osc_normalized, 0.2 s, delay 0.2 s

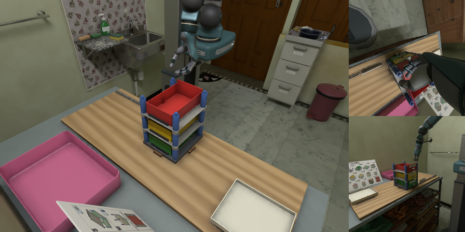R 164 -408 1127, -47 -47 -75, 79 14 -59, 16, tips 15 31 124, 24 62 126, 7 62 125. Base. Camera 614 -991 1486, -48 62 -63, 78 62 2

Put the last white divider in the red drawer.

[-0.043, -0.007, -0.002, -0.028, -0.087, -0.208, 0.67, 0.000, 0.000, 0.000, 0.000, 0.000, 0.000, 0.000, 0.000, 0.000, 0.000, 0.000, 0.000]
